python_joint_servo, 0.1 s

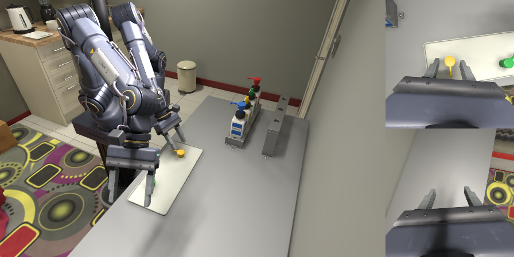R joints -9 22 -37 85 -44 49 69, 496 -539 265, 19 -59 -79, -95 -32 0, 72. L joints -81 60 -32 110 -42 13 89, 389 -134 71, 55 -10 -83, -18 -98 0, 51. Torso joints 526. Base. Camera 766 -763 722, -35 71 -62, 90 44 0
right.servo_j([-0.159, 0.376, -0.642, 1.478, -0.772, 0.850, 1.207])
right.gripper.move(0.072)
left.servo_j([-1.405, 1.046, -0.552, 1.924, -0.729, 0.219, 1.547])
left.gripper.move(0.051)
torso.move(0.526)
base.move(0.000, 0.000, 0.000)

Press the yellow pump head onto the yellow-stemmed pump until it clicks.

left.servo_j([-1.406, 1.053, -0.550, 1.920, -0.728, 0.214, 1.548])
